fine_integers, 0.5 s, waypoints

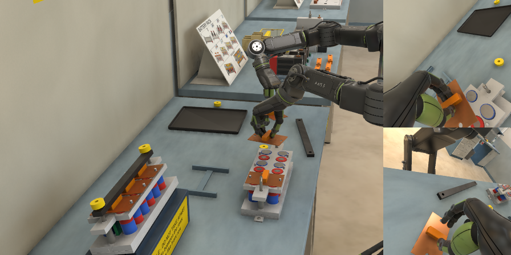R 440 -336 50, 0 0 -100, -58 82 0, 28, tips 15 26 125, 24 68 126, 6 68 125, -10 40 66, -22 39 60. L 459 191 158, 1 -1 -100, -90 43 -1, 11, tips 17 -36 123, 23 -62 125, 6 -62 124, -10 -43 56, -22 -42 51. Base. Camera 460 1640 822, 14 -90 -40, -99 -14 -4
43977,-33597,4956,9502,-29898,-34,2751,1463,2589,12472,2391,6842,12565,629,6840,12541,-999,4026,6625,-2153,3860,5998,45941,19100,15838,-16771,26556,-134,1060,1659,-3638,12289,2292,-6224,12505,646,-6172,12437,-1048,-4318,5565,-2202,-4207,5074,0,0,0

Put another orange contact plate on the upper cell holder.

43970,-33572,4944,9504,-29895,-38,2762,1475,2569,12475,2389,6863,12587,627,6799,12539,-1002,4040,6631,-2131,3858,5998,45491,24650,13422,-20212,24079,-46,0,1788,-5483,11566,2174,-5115,12113,595,-5173,12003,-1024,-4286,5575,-2128,-4123,5138,-3,18,0
